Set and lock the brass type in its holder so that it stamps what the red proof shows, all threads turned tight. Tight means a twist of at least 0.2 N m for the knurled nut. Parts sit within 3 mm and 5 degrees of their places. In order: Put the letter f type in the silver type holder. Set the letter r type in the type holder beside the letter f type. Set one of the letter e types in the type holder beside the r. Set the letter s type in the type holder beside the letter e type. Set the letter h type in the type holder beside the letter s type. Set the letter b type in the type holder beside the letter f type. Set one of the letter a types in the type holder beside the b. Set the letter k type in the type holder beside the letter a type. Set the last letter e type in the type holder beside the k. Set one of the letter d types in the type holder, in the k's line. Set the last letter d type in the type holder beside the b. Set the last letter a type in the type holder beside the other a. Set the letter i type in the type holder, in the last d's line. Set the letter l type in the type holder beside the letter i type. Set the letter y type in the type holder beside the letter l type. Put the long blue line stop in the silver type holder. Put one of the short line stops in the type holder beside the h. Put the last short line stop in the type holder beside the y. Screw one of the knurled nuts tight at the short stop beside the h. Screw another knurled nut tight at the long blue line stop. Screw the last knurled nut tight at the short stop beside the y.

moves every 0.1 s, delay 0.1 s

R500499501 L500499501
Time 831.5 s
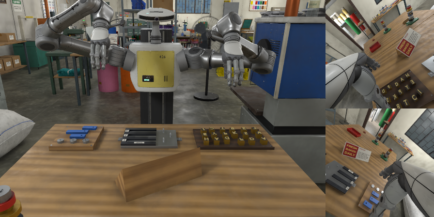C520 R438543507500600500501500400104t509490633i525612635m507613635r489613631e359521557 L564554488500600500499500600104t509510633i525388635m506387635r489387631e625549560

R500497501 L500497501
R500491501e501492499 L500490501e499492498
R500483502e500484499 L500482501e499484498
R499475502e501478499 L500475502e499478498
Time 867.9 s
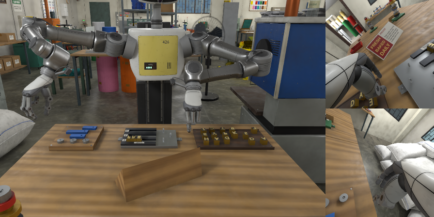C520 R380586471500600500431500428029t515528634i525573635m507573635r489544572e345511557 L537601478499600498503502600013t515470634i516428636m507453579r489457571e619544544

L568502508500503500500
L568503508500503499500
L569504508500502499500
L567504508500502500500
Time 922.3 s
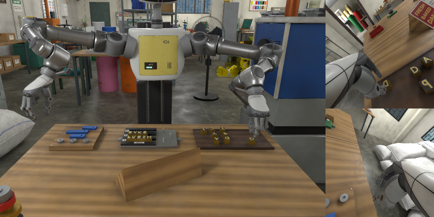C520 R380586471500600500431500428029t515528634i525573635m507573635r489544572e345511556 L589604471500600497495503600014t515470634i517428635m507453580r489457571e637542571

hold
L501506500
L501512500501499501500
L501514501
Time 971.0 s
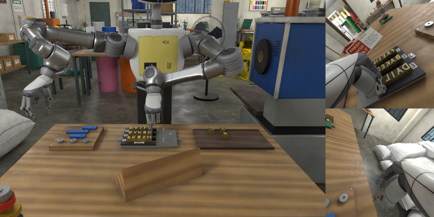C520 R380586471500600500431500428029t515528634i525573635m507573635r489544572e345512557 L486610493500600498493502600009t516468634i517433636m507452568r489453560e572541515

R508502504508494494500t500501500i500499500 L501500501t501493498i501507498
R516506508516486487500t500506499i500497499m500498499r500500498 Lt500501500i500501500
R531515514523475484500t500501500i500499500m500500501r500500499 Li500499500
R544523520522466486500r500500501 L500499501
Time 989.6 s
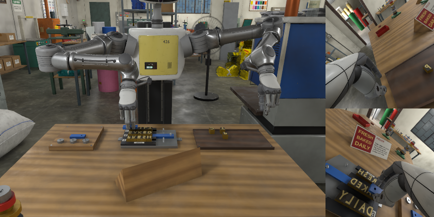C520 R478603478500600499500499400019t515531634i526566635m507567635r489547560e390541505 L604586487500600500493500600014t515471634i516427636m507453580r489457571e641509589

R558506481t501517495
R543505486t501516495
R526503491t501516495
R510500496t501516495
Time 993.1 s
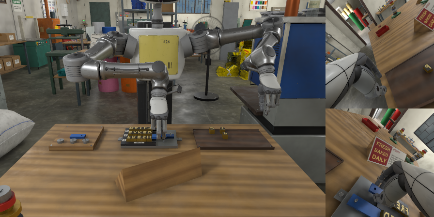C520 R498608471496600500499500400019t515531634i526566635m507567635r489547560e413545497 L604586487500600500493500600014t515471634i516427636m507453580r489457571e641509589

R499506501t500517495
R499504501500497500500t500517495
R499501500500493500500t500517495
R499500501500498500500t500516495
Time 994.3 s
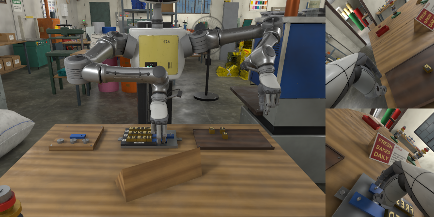C520 R498612471496600500498500400019t515531634i526566635m507567636r489547560e414547497 L604586487500600500493500600014t515471634i516427636m507453580r489457571e641509589

Rt500516495
Rt500516495
R499500501t500508498i499496499m500496498
R499500501500499500500t500500501i500499500m500499500
Rt500499500i500501500m500501500
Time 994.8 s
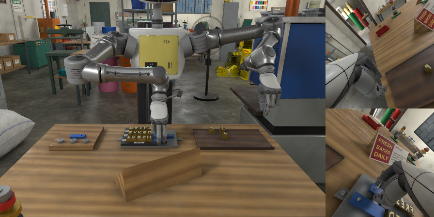C520 R498612471496600500499500400020t515531634i526566635m507567636r489547560e413547497 L604586487500600500493500600014t515471634i516427636m507453580r489457571e641509589

Ri500501500
R499498501i500501500m500501500
R499495501t500499500i500502500m500501500
R498488501t499496500i500504500m500504500
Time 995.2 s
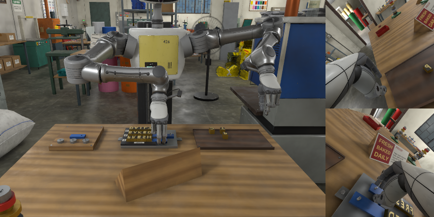C520 R498611471496600500499500400023t515529634i526569636m507569636r489547560e413546497 L604586487499600500493500600014t515471634i516427636m507453580r489457571e641509589

R496479501t500497500e496494500
R490479502t500499500i500503500r500498505e491493501
R484487502500500499500t500502500r500497507
R468494503r500498508
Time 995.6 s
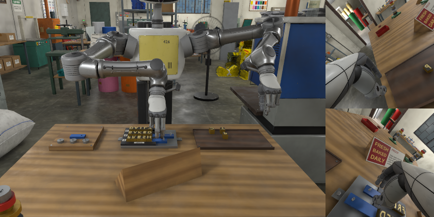C520 R494604471496600500499500400029t515527634i526572636m507573636r489544564e409543498 L604586487499600500493500600014t515471634i516427636m507453580r489457571e641510589

R447495505r500499506
R432494506500500499500m500500499r500500504
R428494506
R429497507500500499500
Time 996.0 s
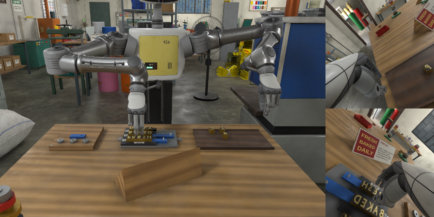C520 R465602473498600499499499400028t515528634i526573636m507572635r489544571e384537508 L603586487500600500493500600014t515471634i516427636m507453580r489457571e641510589

R429499507500499499500
R429501506
R429503506
R430505507500500499500
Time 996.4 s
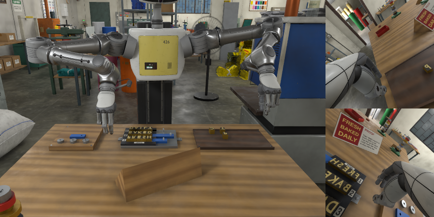C520 R439603475498600499500499400028t515528634i526573636m507573635r489544571e359529529 L604586487499600500493500600014t515471634i516427636m507453580r489457571e641510589

R432506507499500499500
R443505505
R461503504
R479502502
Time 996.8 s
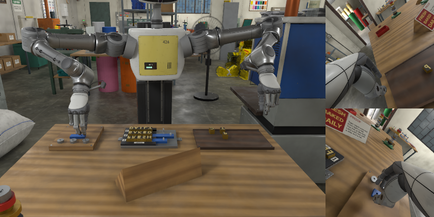C520 R415605477500600498501498400028t515528634i526573636m507573635r489544571e348520547 L603586487500600500493500600014t515471634i516427636m507453580r489457571e641510589

R492501501500500500500
hold
R500499501
hold
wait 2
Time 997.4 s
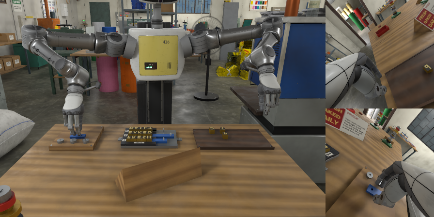C520 R413606477500600498501498400028t515528634i526573636m507573635r489544571e347520549 L603586487500600500493500600014t515471634i516427636m507453580r489457571e641510589

R501499501
R502499501
hold
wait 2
R499505501500499499500
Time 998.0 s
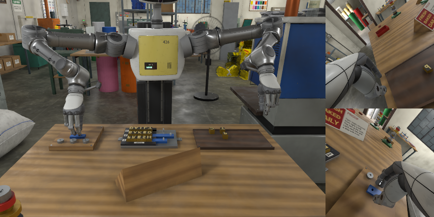C520 R413605477500600498501498400028t515528634i526573636m507573635r489544571e347520549 L603586487500600500493500600014t515471634i516427636m507453580r489457571e641510589

R499510501
R499510501500499500500
R500508500
R500506501
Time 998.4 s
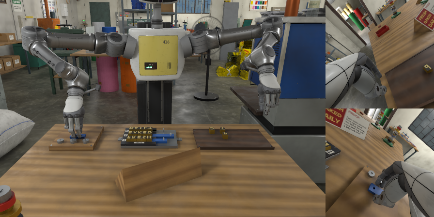C520 R413609477500600498502498400028t515528634i526573636m507572635r489544571e347522548 L603586487500600500493500600014t515471634i516427636m507453580r489457571e641510589

R500506501
Rm500503502
R499504501
hold
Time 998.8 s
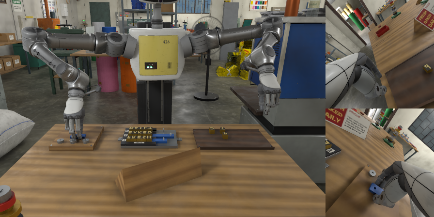C520 R413610477500600498502498400027t515528634i526573636m507570634r489544571e347522548 L604586487500600500493500600014t515471634i516427636m507453580r489457571e641510589

Rm499505502
Rt500502500i499498500m500502502
Rt501505500i499494500m500498501
Rt501506500i500494500m500497501
R499503501t501506500i500494500m500499501
R499501500t500503500i500499500
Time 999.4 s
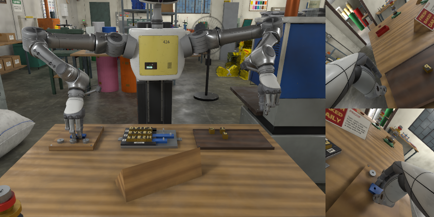C520 R413610477500600498502498400022t515530635i526568636m507568635r489544571e347522548 L604586487500600500493500600014t515471634i516427636m507453580r489457571e641510589

Rt501508498i499497499m500497499r500500499
Rt501514496i499494498m500494497r500500497
Rt502518494i499492497m500493496
Rt502517495m499494497r500500497
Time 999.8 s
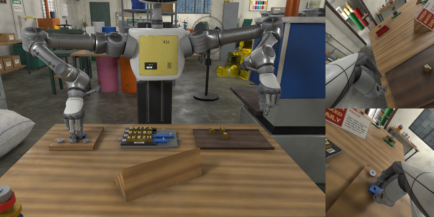C520 R413610477500600499502499400020t515531634i526567636m507567635r489544568e347522548 L603586487500600500493500600014t515471634i516427636m507453580r489457571e641510589

Rt502518495i499491497m499493497r500500497
R499500501t502518496r500500497
R499497501t502518495m500493498r500501497
R499494500t501517495r500501497
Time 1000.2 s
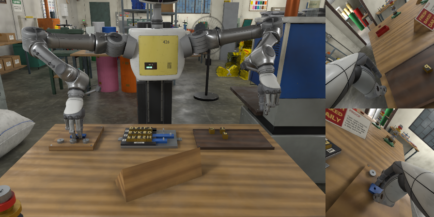C520 R413610477500600499502499400019t515532635i526567635m507567635r489544565e347522548 L603586487500600500493500600014t515471634i516427636m507453580r489457571e641510589

R500487500t501517495r500501497
R500482501t501517495r500501497
R502479502t501517495m499492497
R505480502t501517495r500501499
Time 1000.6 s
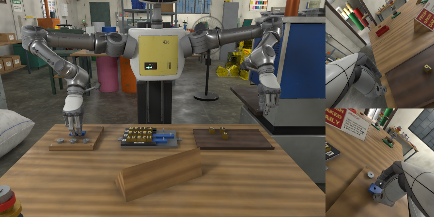C520 R414603477500600498502498400019t515532635i526567635m507567635r489546561e347519550 L603586487500600500493500600014t515471634i516427636m507453580r489457571e641510589

R511487503t501517495r500501499
R521494505t501517495m500492497
R542498508t501517495
R561499512t501517495e523522454
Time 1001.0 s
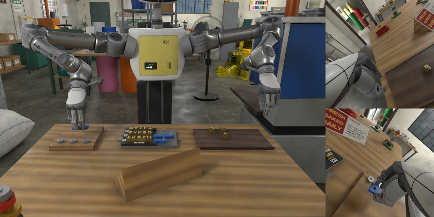C520 R423600479500600498502498400019t515532635i526567635m507567635r489546560e349521544 L603586487500600500493500600014t515471634i516427636m507453580r489457571e641510589

R570499514t501517495
R571500514t501517495
R571501515499500500500t501517495
R571502515t501517495
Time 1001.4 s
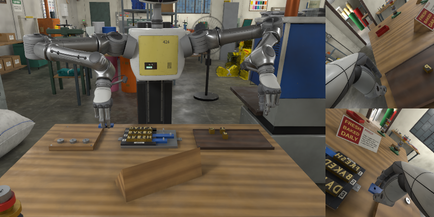C520 R453601484500600498502498400019t515532635i526567635m507567635r489546560e367533521 L603586487500600500493500600014t515471634i516427636m507453580r489457571e641510589

R570504515t501517495
R570505514t501517495
R568506514t501517495
R564506513t501517495
